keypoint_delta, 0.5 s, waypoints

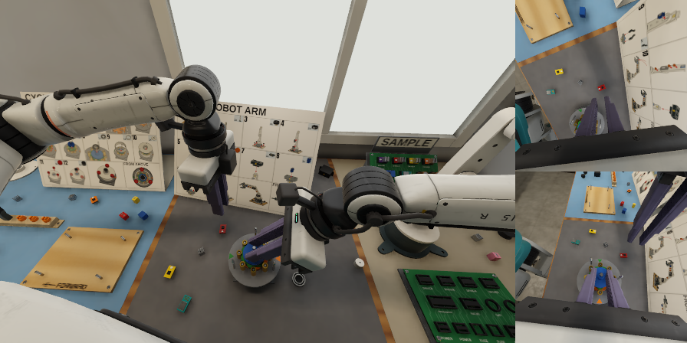R -7 403 184, -59 80 10, 17 0 99, 22. L -86 366 272, 0 100 0, 26 0 97, 18. Base. Head 18 44. Camera 493, 0 69 72, 100 0 0

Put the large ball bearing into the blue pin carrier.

R501478500501501504499501495 L500500500 B500500500 E500500
